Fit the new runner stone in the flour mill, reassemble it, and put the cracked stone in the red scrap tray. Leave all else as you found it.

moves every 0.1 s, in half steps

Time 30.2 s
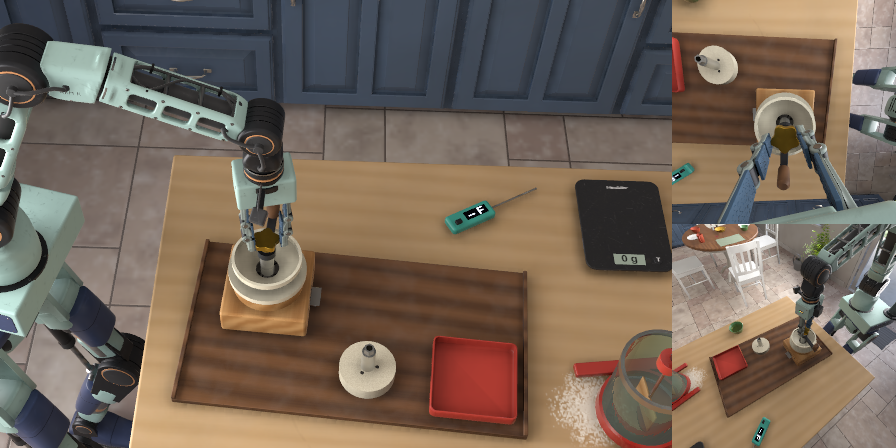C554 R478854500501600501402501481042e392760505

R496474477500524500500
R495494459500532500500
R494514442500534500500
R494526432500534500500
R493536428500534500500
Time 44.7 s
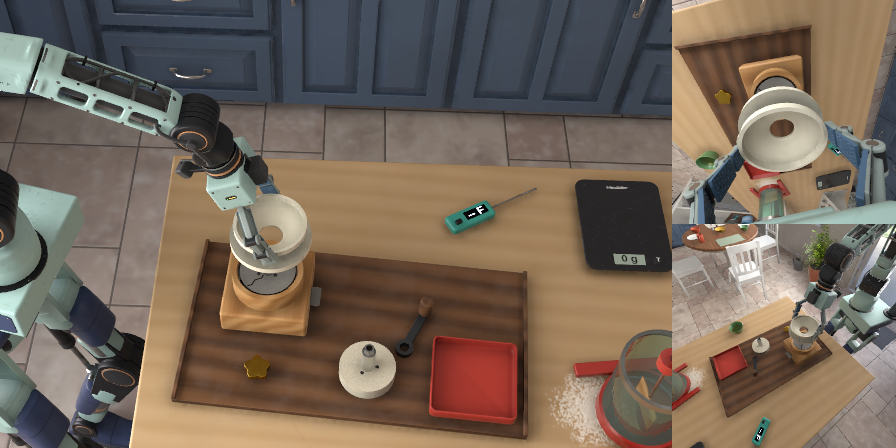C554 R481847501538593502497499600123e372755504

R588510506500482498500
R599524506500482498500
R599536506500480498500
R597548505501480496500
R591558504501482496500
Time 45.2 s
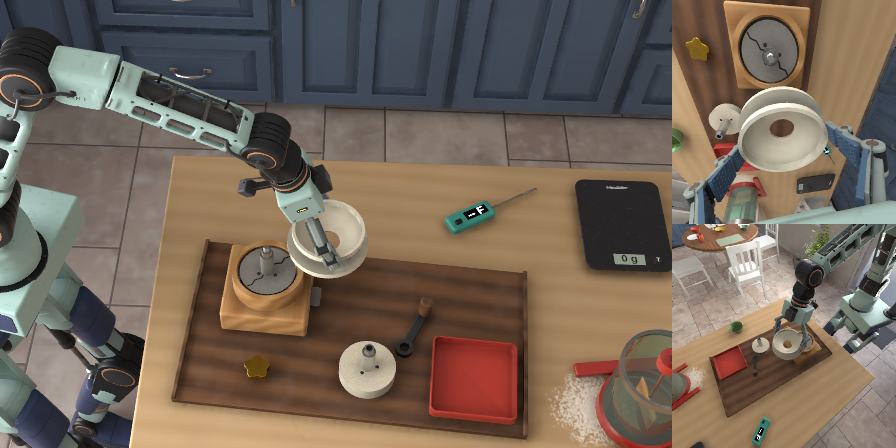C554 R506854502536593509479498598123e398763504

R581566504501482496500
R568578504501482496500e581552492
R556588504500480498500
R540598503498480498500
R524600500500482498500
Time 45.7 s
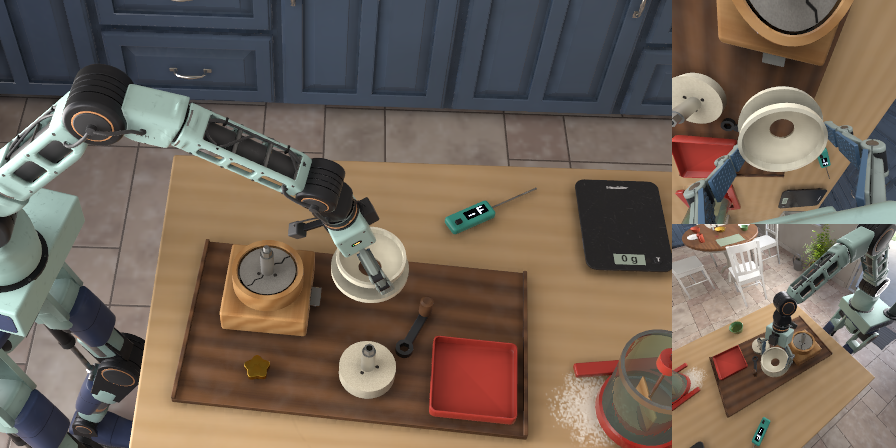C554 R524877503534593516461498592123e420777501

R510592502501482496500
R504578501500484498500
R500554500500490498500
R498532500
R496514499
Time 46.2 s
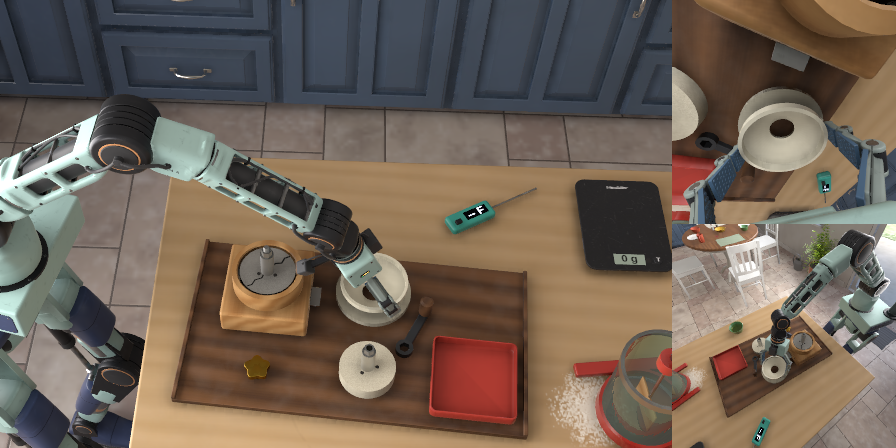C554 R526895503533592520451499587123e427785495

R498508502500500500515
hold
hold
hold
hold
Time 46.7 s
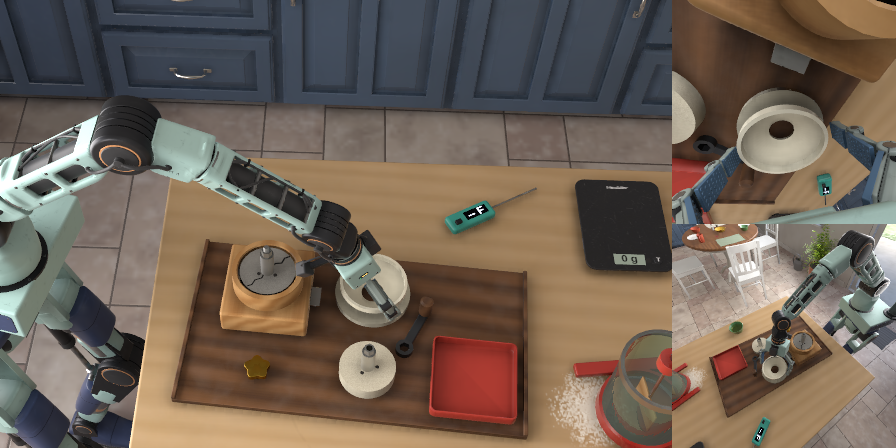C554 R525896503534592520451499587138e427786495

hold
R500478500
R498454500500502500484
R484440499501510496500
R465438500503518494471
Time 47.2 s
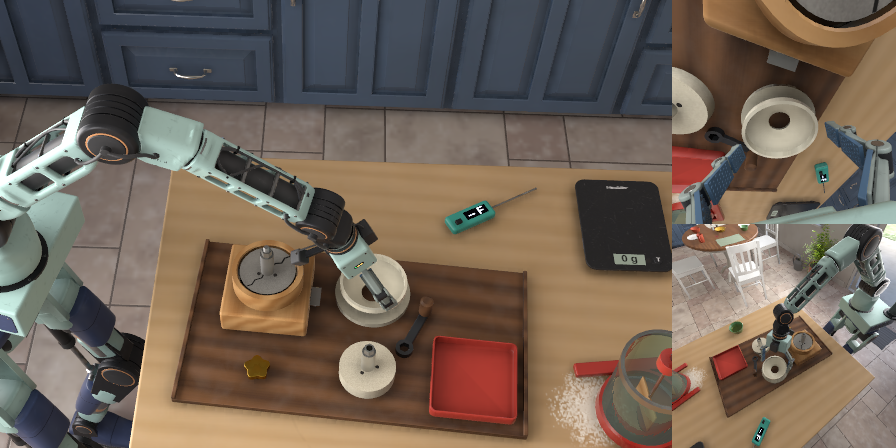C554 R523886503536591519455499589122e423781496

R448436497503520492500
R434436496503520492478
R426438495503520494500
R423440496503520494476
R423444496501520494500
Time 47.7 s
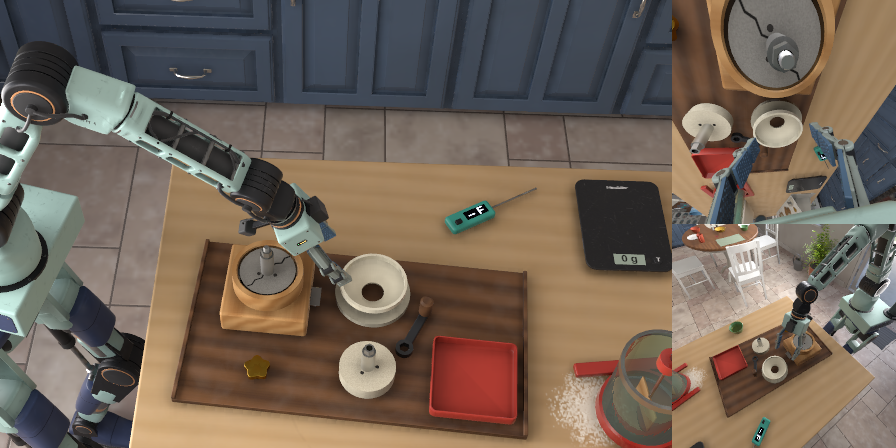C554 R504869502546587514474499596082e400764500

R421444496501520494477
R421446496501520494500
R426452495501518494500
R454470498501512496500
hold
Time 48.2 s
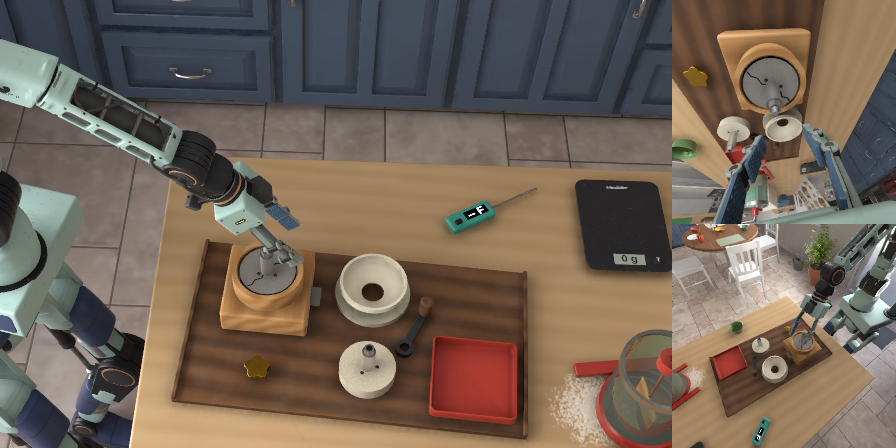C554 R487858501554584507488499599064e374755503

Re504502509
hold
hold
Re502500511
R496498497500500500486
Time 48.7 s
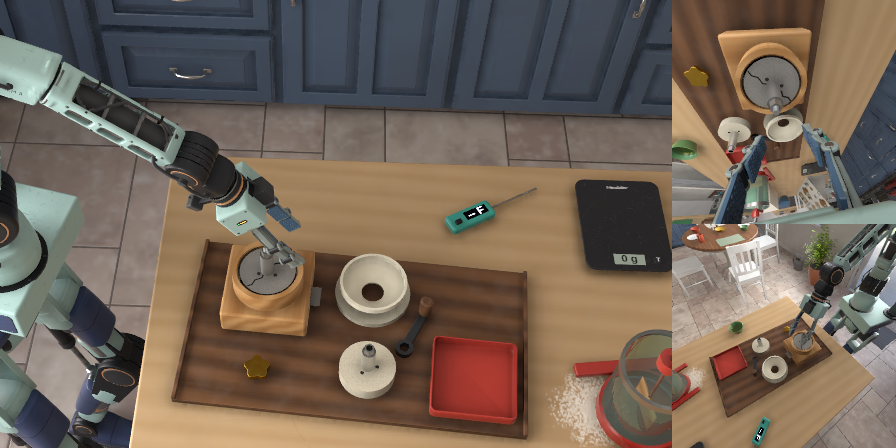C554 R487858501553585507488499599064e375755505

R471486501500506498500
R444474494499516494500
R444482496499520492500
R462502497499520492500
R484510499499514496500
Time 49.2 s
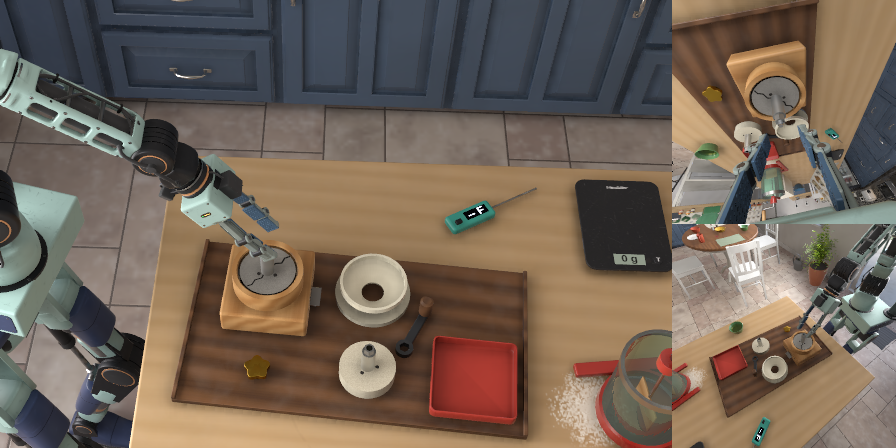C554 R476855500559581499502499600050e360754501

hold
hold
hold
R498522500
R498546500
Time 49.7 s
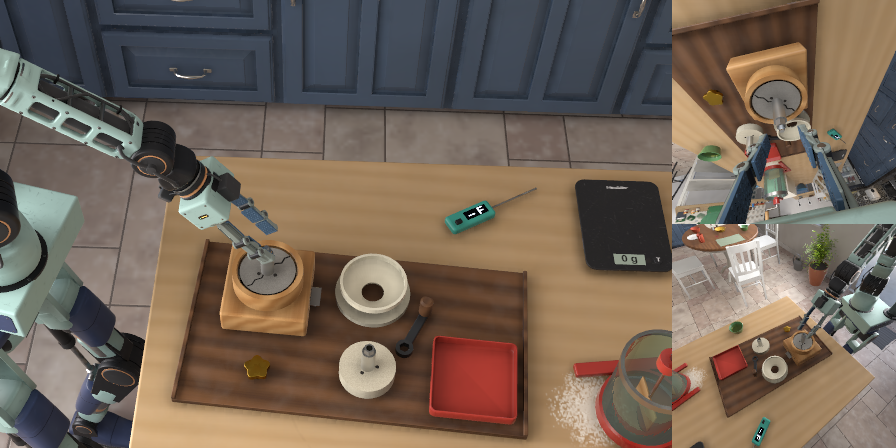C554 R476859501558581499504499600050e361754502

R500558500502498500500
R498558500
R498548500500500498500
R498538500
R498520500
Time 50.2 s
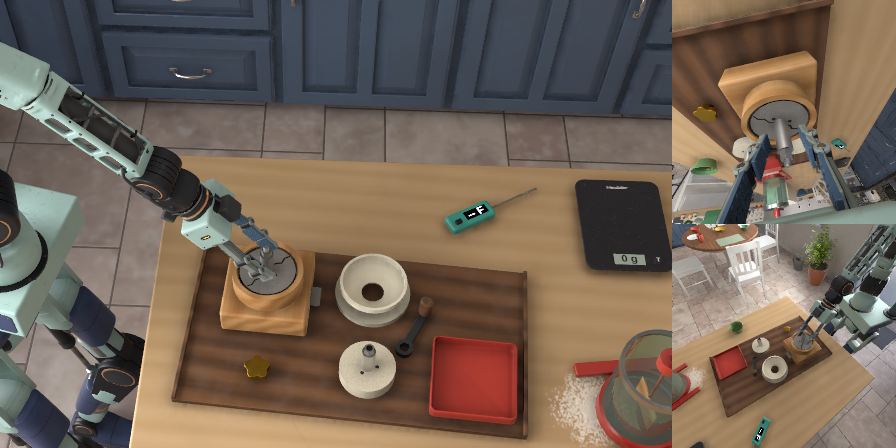C554 R476872500559581499503499600050e371754505

R498506498
R500500500
R500500500500500500464
hold
R500500500
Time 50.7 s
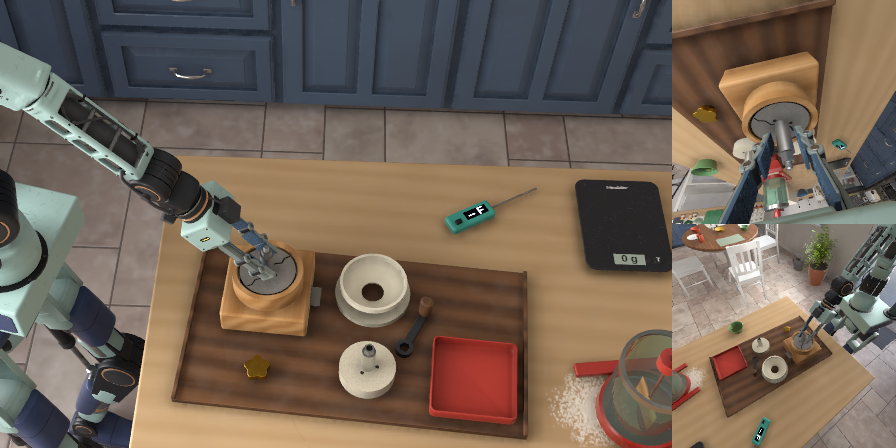C554 R475872500559581499503499600031e371755505

hold
hold
hold
hold
hold
R500478502
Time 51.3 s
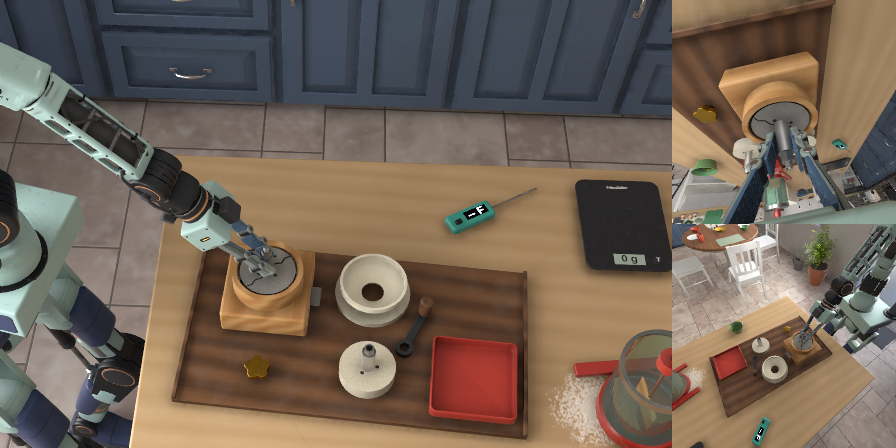C554 R475872500559581499503499600023e371755505

R500456500
R502428498
R502408498e436496472
R500396498
R500400500
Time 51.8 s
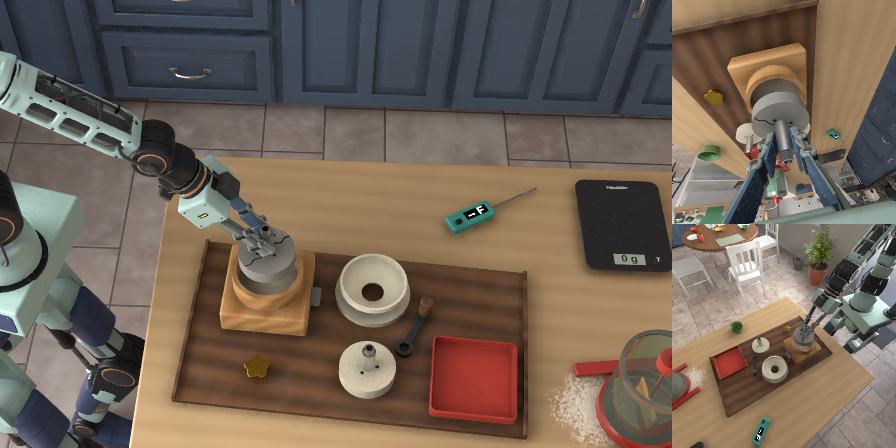C554 R475853500558581499503499600023e358754500

R507418495
R518444493500502498500
R539472485500504498500
R564492473500504498500
R584508464500504498500
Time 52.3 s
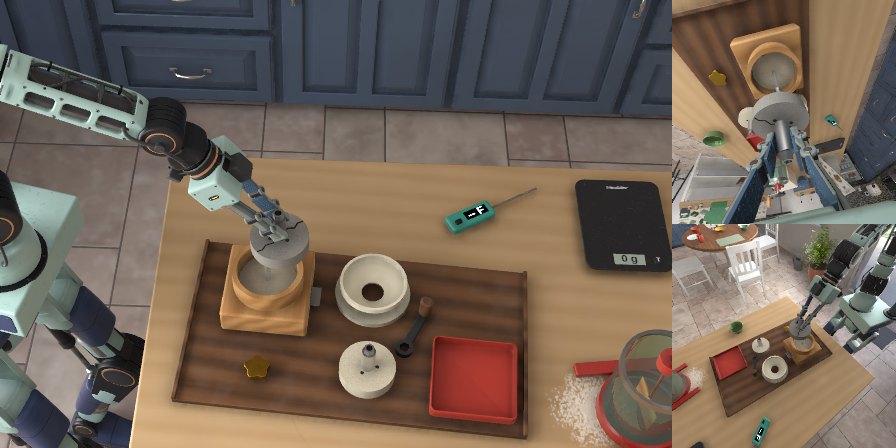C554 R484841497558581498505498600023e361754501

R591518459498504498500
R589522457498506498500
R589524455
R589526455500504498500
R589528457500506498500
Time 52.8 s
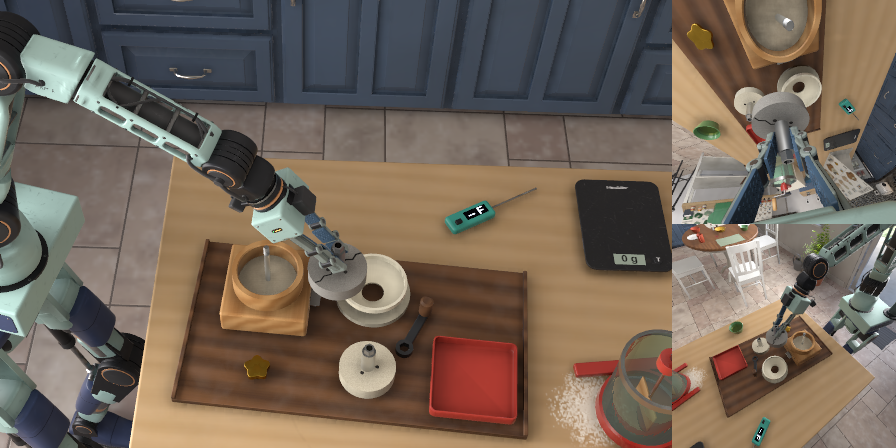C554 R508848485558581496509498600023e389759508

R589528457498506498500
R591530459498504498500
R589530459498504498500
R589532457498506498500
R587530459501506496500
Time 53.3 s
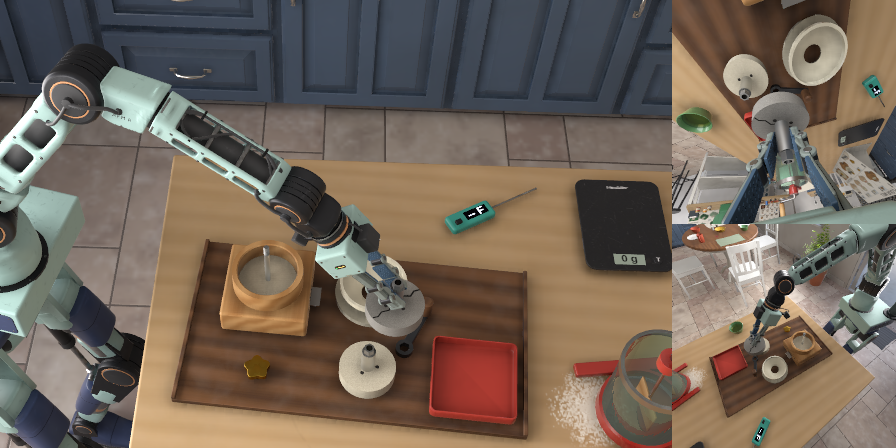C554 R531856475557582493513499599023e414773506

R589532459501506496500e580572482
R587534459e579580482
R587536459498504498500e574590475
R585538458498506498500
R582540460499506496500
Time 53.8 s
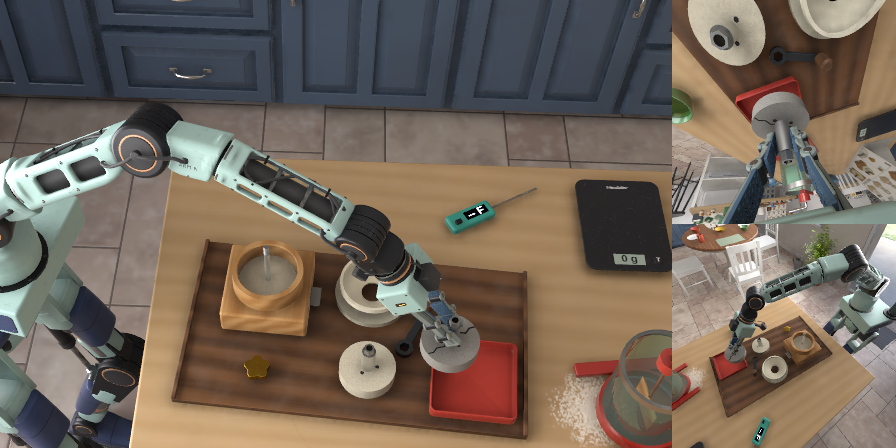C554 R555867464556582491517499598023e436797500

R567542467499506496500
R545540478501506496500
R527528487
R511508494
R500496498
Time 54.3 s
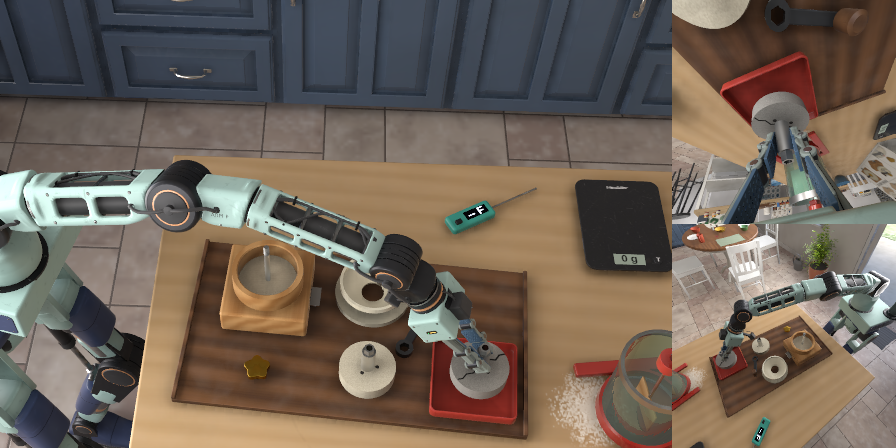C554 R568879458557581489521498598023e444817492

hold
hold
R496516501
R494534501500500502500
R493538503
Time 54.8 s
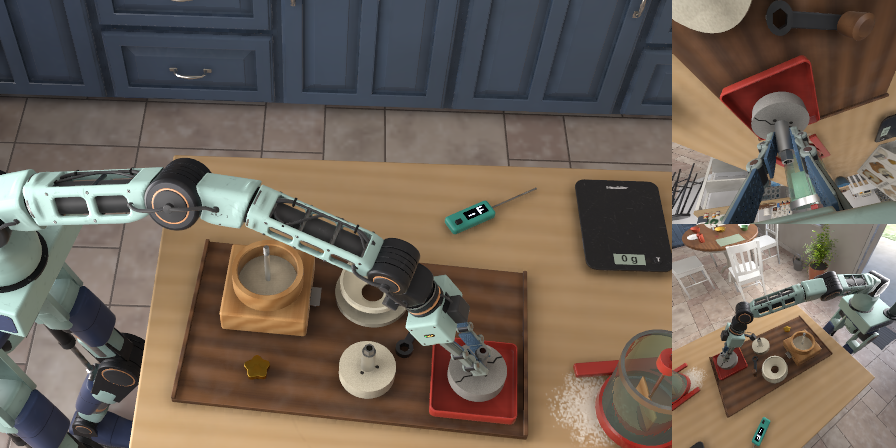C554 R568882458557582489521498598023e445817493

R496526501
R496512501
R498504500500500500526
hold
hold
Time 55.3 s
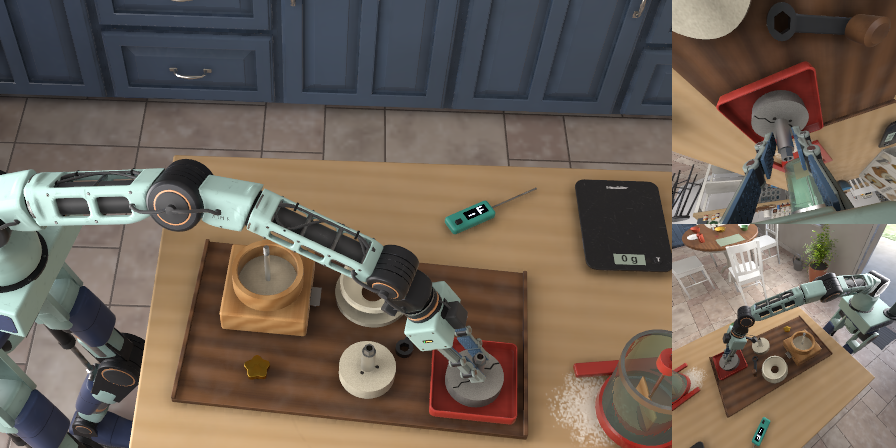C554 R567886458557582489521499598036e445818493

hold
hold
hold
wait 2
R500470500
R500440500
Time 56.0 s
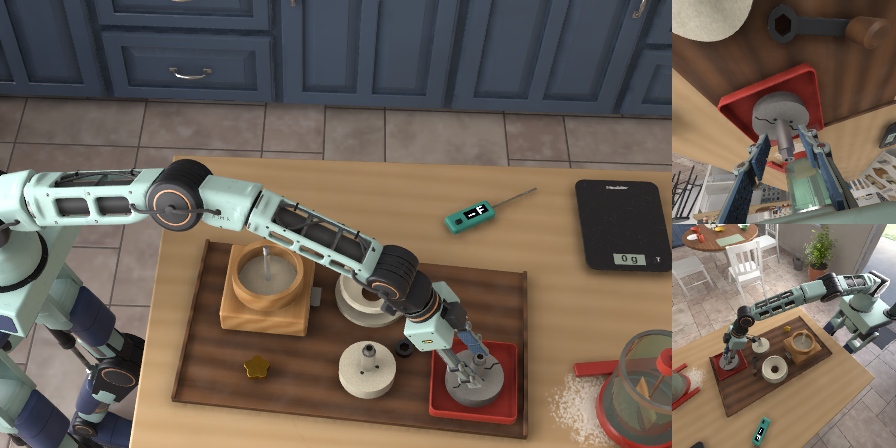C554 R567885458556582489521499598050e445818493

R498422500500502500500
R494430501501502504500
R475444504501500506500
R448462505501500506500
R419472510503502509500
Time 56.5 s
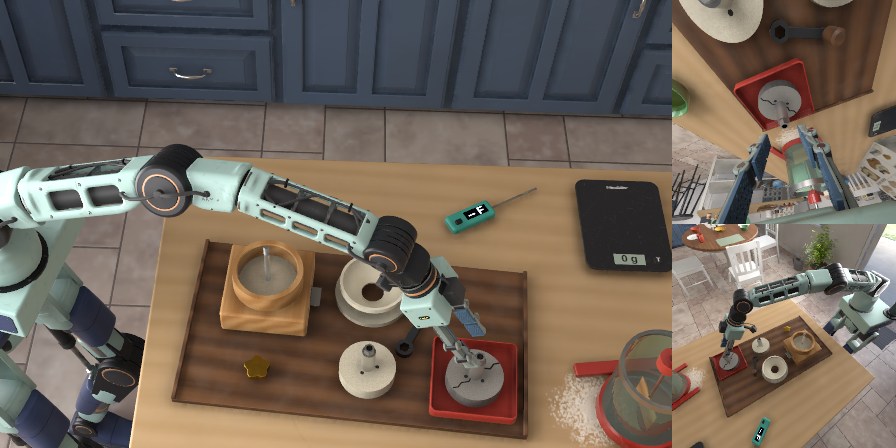C554 R561868459554584489522499597050e441807495

R399484510502502511500
R390494511502502511500e436400541
R388500512502502511500e434414537
R390506513502502511500e438430525
R401514509502502511500
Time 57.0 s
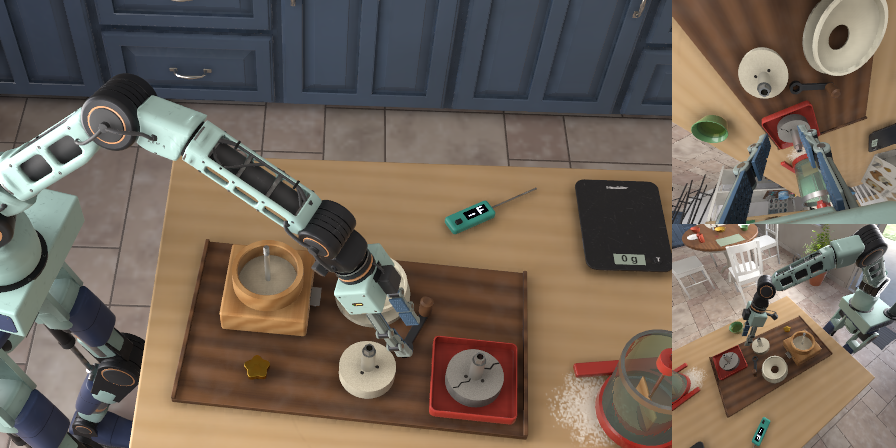C554 R533866461547587490524499597050e423780504

R424524507502502511500
R453528504502502511500
R479522502501500508500
hold
hold
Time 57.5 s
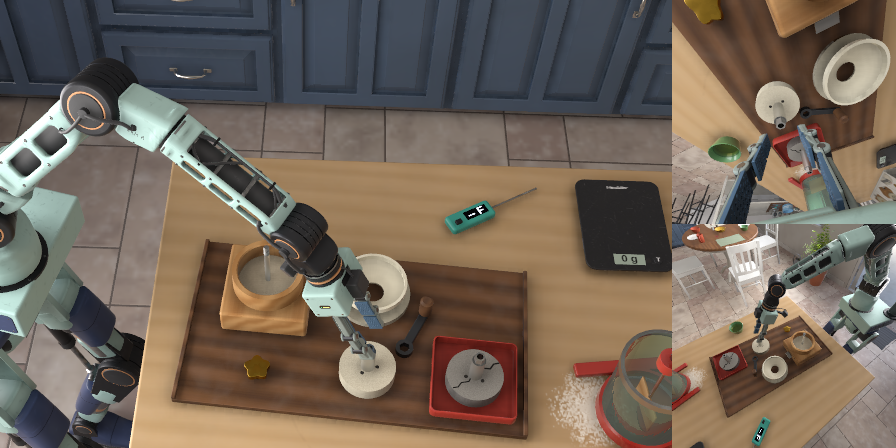C554 R521871463542590490525499597050e418776505

hold
R500524498
R500546498
R500560498502500502500
R500560498
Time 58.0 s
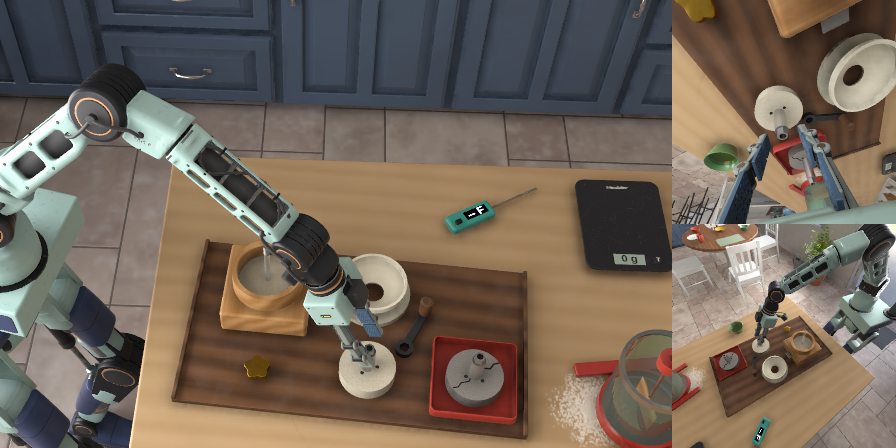C554 R521878462541591490525499597050e421779504

R501550496
R500538500
R498522500
hold
hold
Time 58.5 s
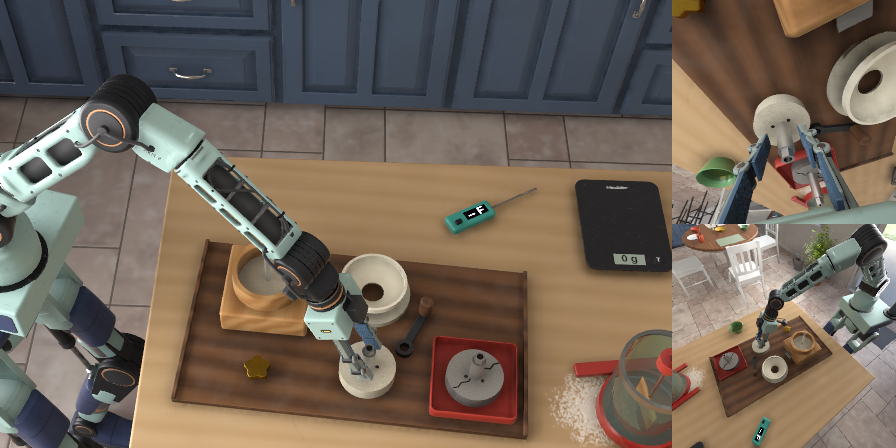C554 R521888462541591491525499597050e424782503

R500498500500500500464
hold
hold
hold
hold
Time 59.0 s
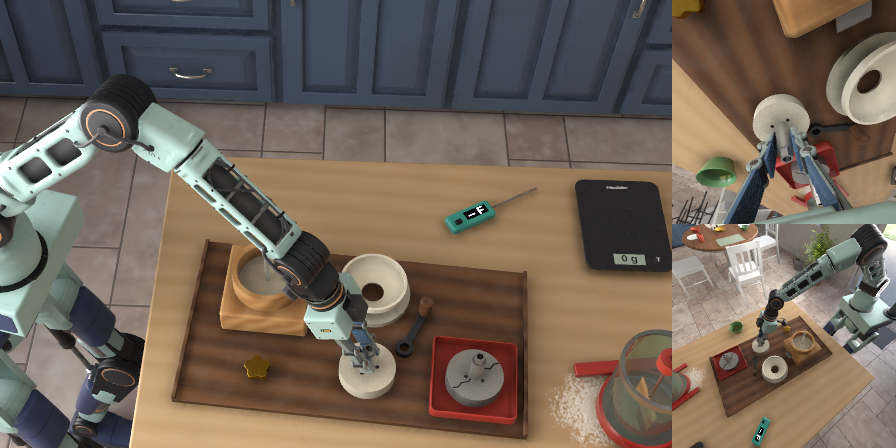C554 R521888462541591491525499597023e424782502

hold
hold
hold
R498474502500496500500
R493444505500492500500
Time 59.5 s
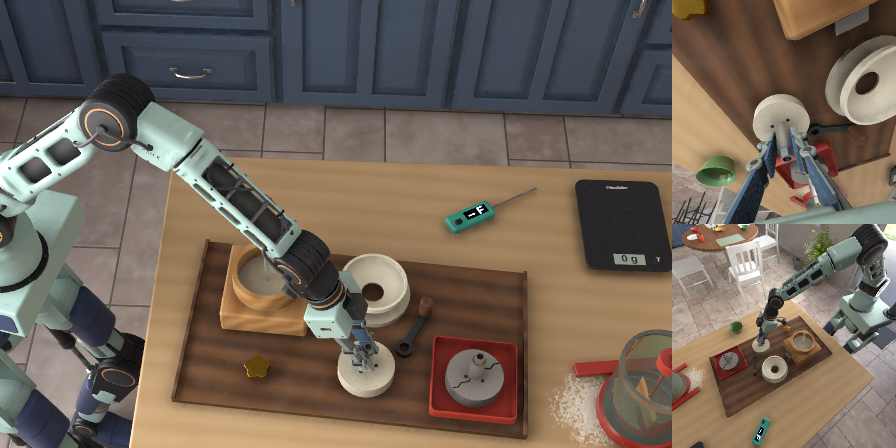C554 R521886462540591492523499597023e423781502

R481418517500488498500
R464408532500484498500
R454412542500482500500
R449418546500484500500
R445428547502484500500e430456516
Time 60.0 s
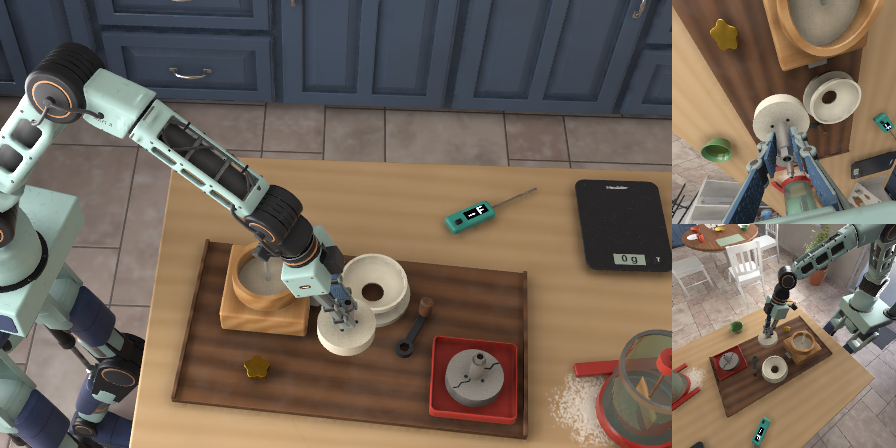C554 R510864472542591497509499600023e407768504

R442430549502484500500
R440430550502484500500
R438432552500484500500
R438438552500484500500
R437440556502482500500
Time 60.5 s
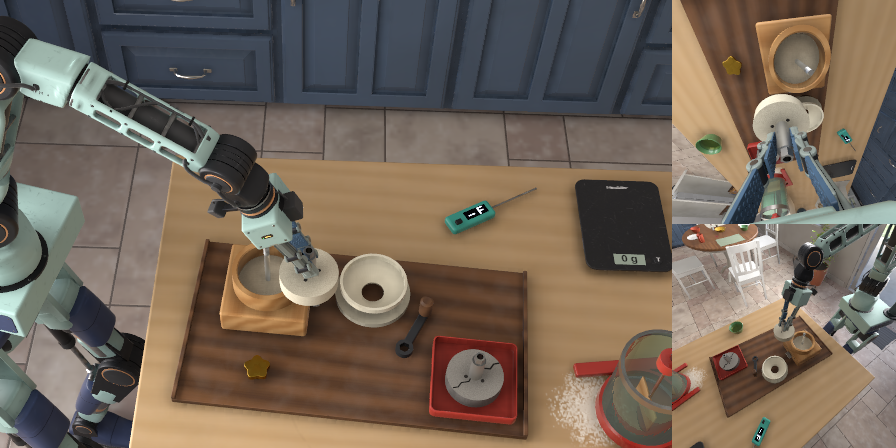C554 R493847486541591504493499600023e386758506

R435444557502482500500
R433450555500484500500
R440470550502484500500
R449488544502484500500
R468512529502482502500
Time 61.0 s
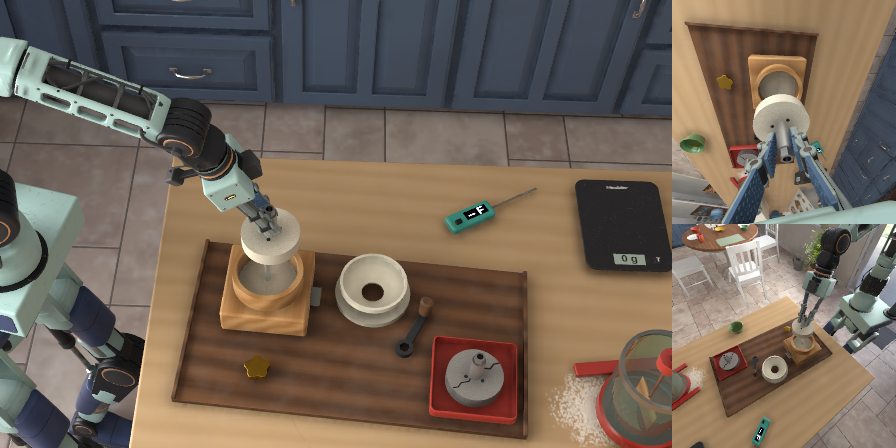C554 R478839498540591510479498598023e366754502

R485526514500484500500
R495522503500490500500
hold
hold
hold
R500498500
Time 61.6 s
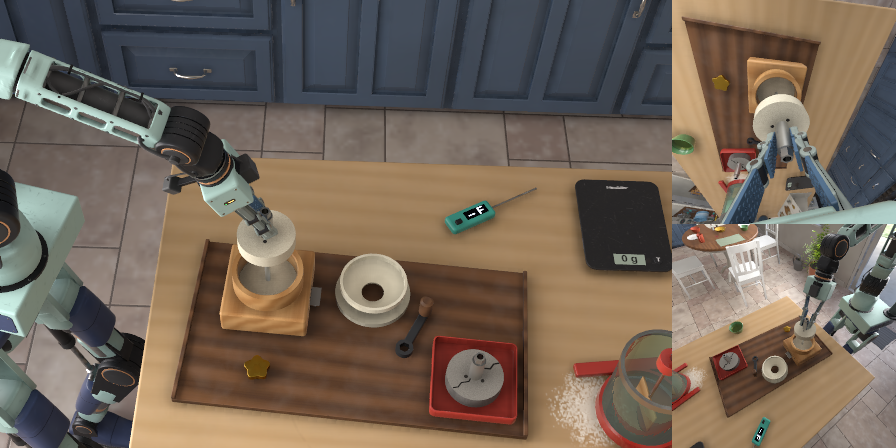C554 R476843500539591514472498596023e366754502

R498502500
R496506499
R496508497
R498506498
R498506500
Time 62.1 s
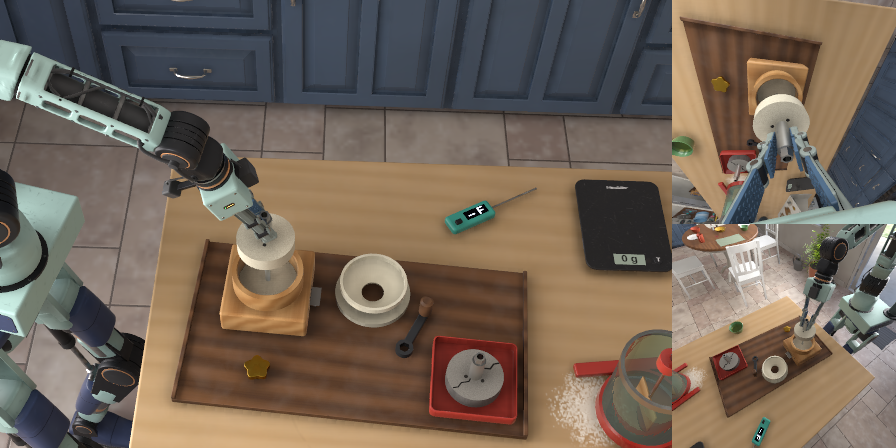C554 R476845500539591514472498596023e366754503

R498508500
R498508500
R500506500
R500502500
hold
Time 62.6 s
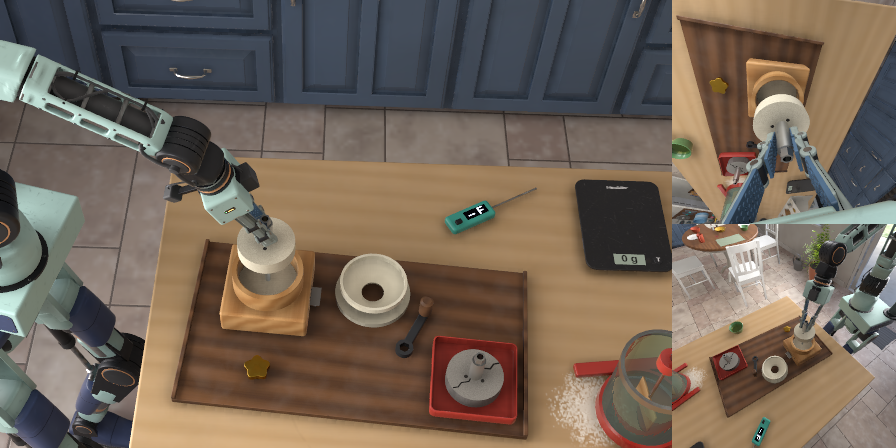C554 R476848500539591514472498596023e367754503

R498498500500502500500
hold
hold
R498518500
R498542500
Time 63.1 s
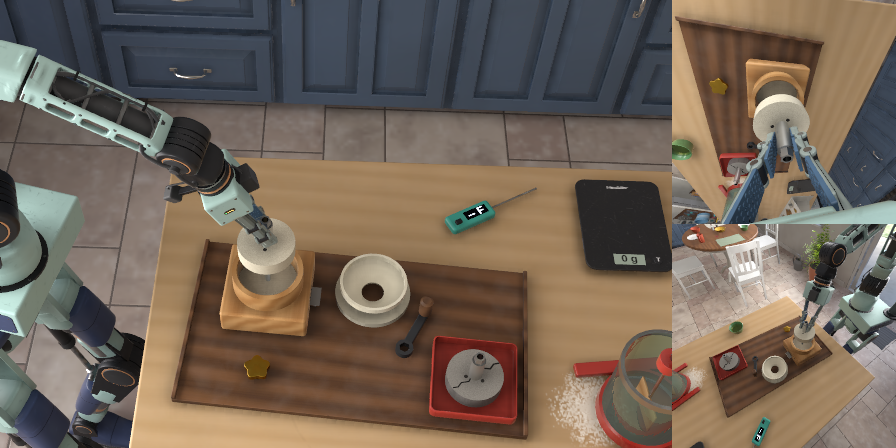C554 R476850500539591513472498596023e368754503

R498558502
R498562502
R498560500
R498556498
R498542498
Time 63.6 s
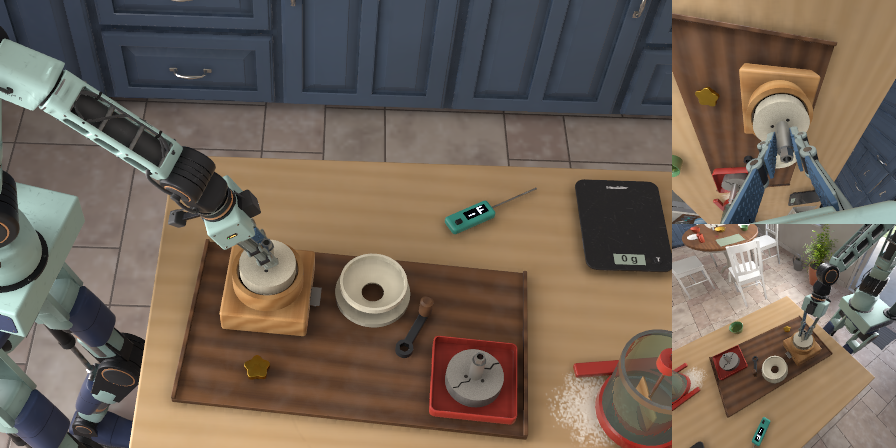C554 R476867500539591513473498596023e377755505

R498528500
R498514500
R498508500502500500527
hold
hold
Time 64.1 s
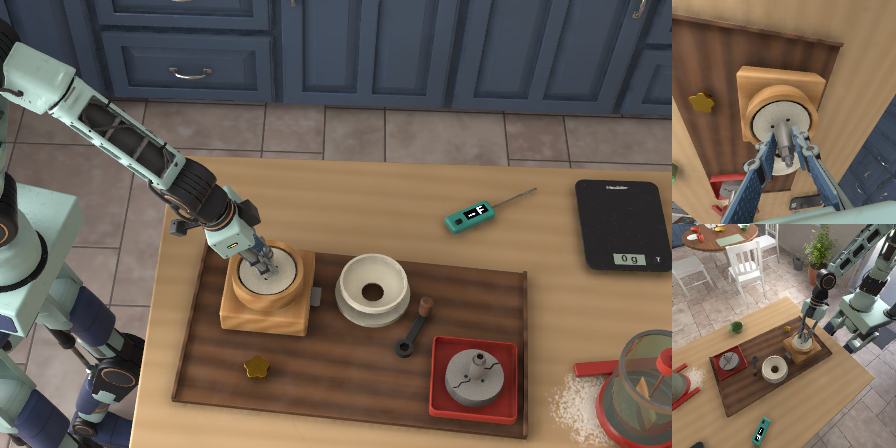C554 R476872500539591514473498596034e380756505

hold
hold
hold
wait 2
R500470500
R500440500500500500503
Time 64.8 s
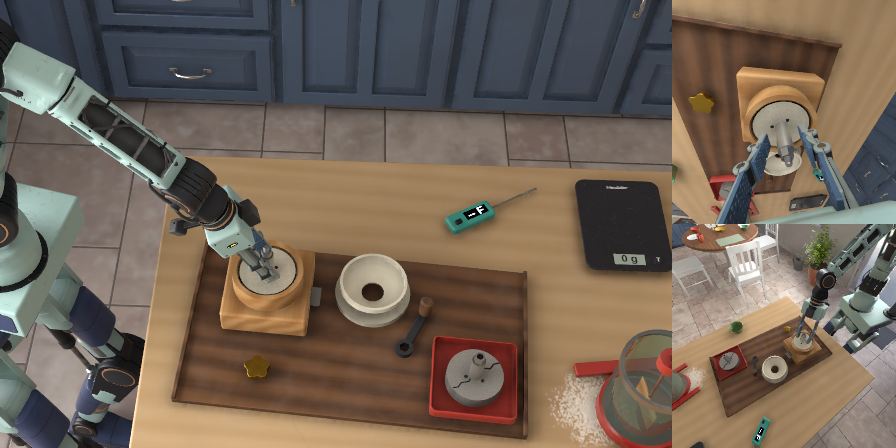C554 R476870500539591514472497596050e378756505

R500424500498498500500
R506432499498498500520
R526462501500494500500
R550494503500492500528
R576524506500490500500
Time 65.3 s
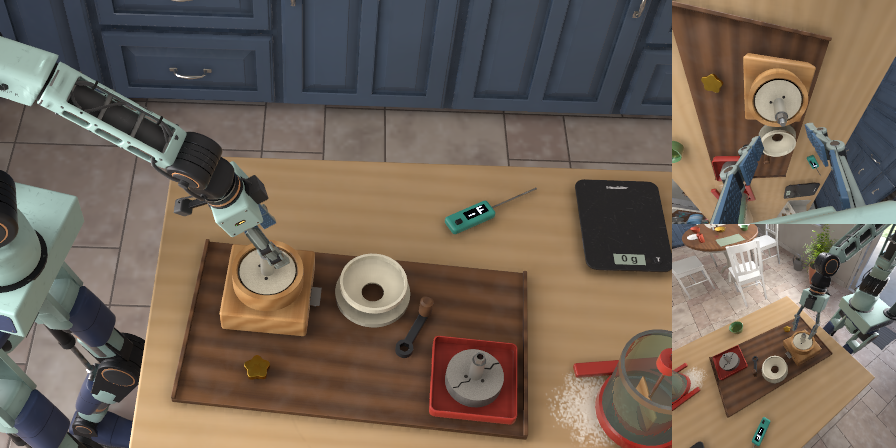C554 R481856500539591515469498595079e377755505

R592542506500490498525
R596552507500490498500e608538520
R594556507500490498527
R592560506501490496500
R591562504501492496526
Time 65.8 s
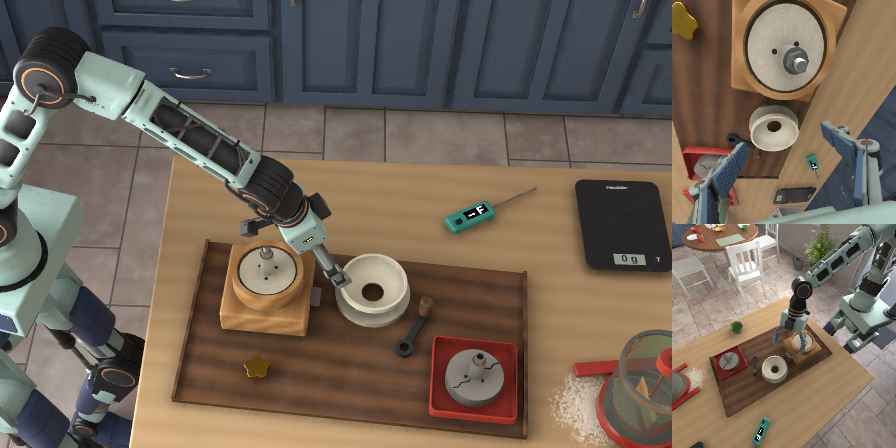C554 R507870502537591519459498591120e405767509

R586564505501492496500
R580564506499492496500
R560562505499490496500
R538552503501490496500
R518528501
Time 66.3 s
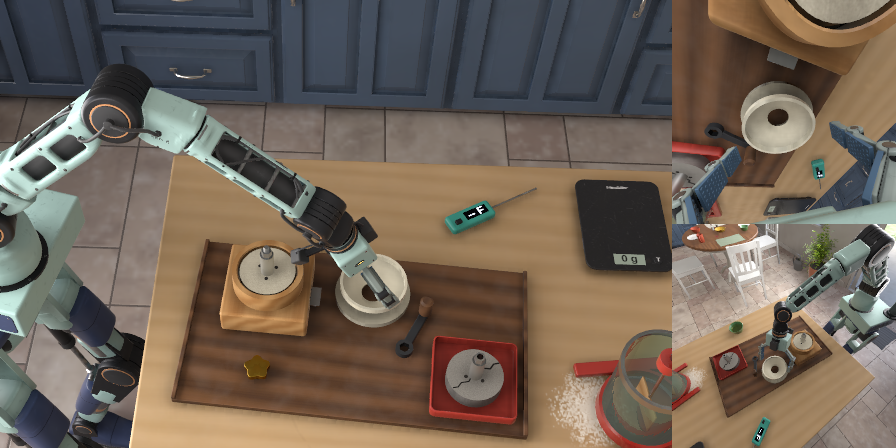C554 R525887504536591522451498587138e424782506

R506510499
R500500500
hold
R500502500
R500516500
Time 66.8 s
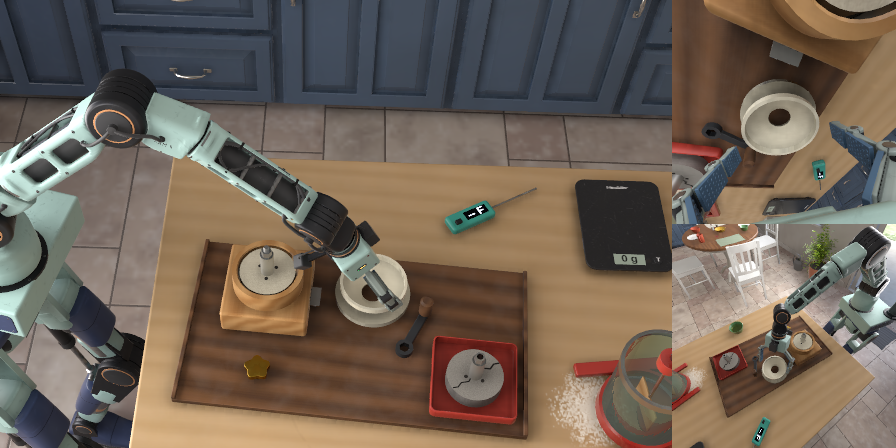C554 R526888503537590522451499587138e425782506

R498530500498500500500
R498534498
R500528500
R500516498
hold
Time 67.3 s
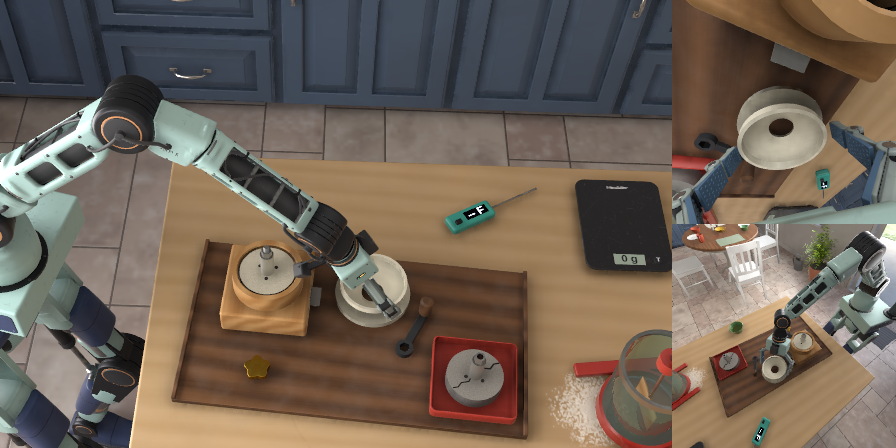C554 R525895503537590521451500587138e427785505

hold
R500498500500500500472
hold
R500500500
hold
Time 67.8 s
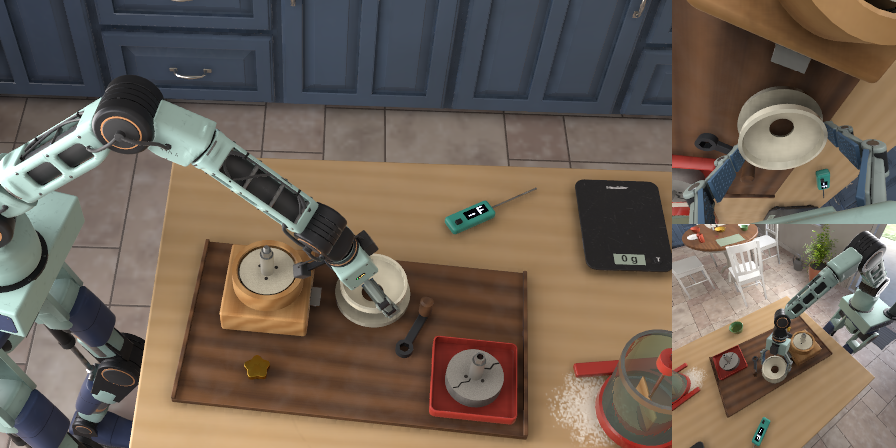C554 R525895503537590521451500587123e427785505

hold
hold
hold
hold
R500468500500506500500e487486516
R498434500500512500500e473470524
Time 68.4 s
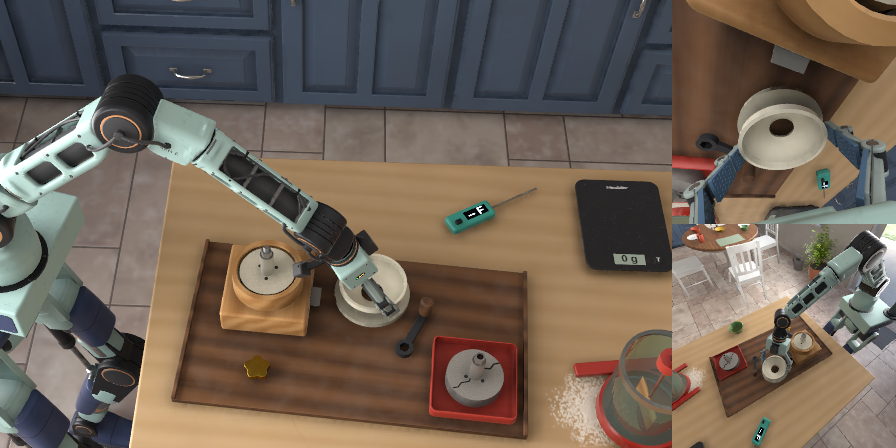C554 R525895503537591521451499587123e426784506

R492404501500516498500e459458525
R484396499500518500500
R470396499500520500500
R454402498500520500500
R438410495500518500500
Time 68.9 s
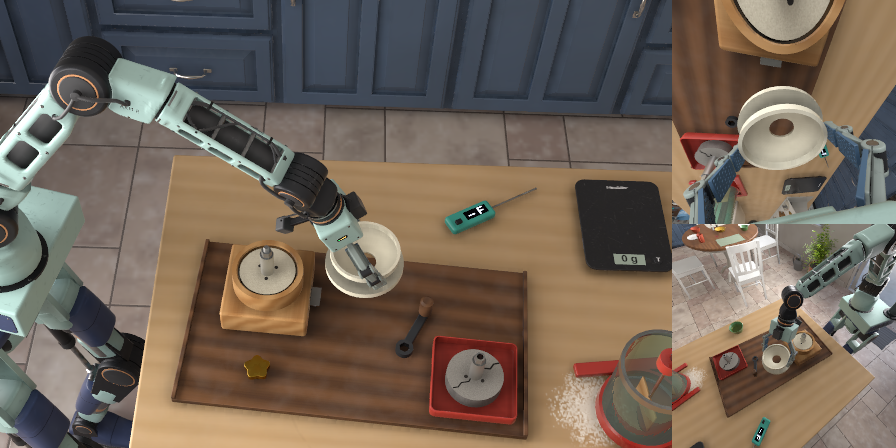C554 R520869503541590515467500594123e411770512

R428420495500518502500
R418430495502520502500
R409440496502520502500
R401452494500518502500
R399464494500518502500
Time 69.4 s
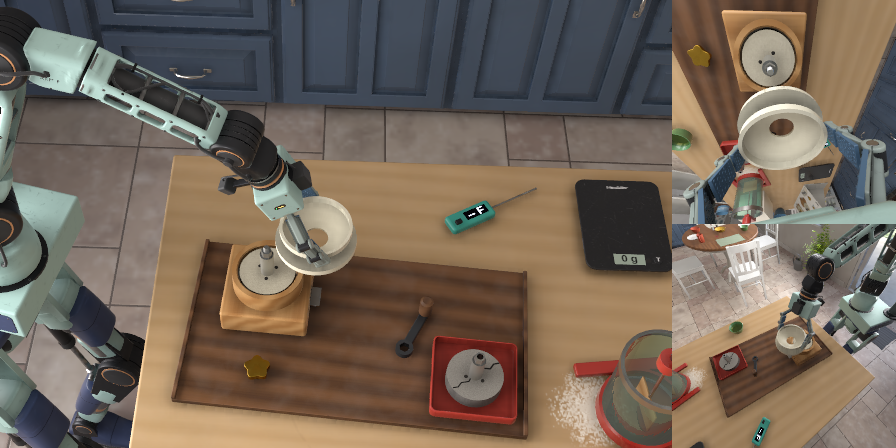C554 R496849501543590507486499599123e383757510

R403482495500520502500
R414500495500520502500
R442528496500516502500
R472554499502512502500
R492576501502508502500
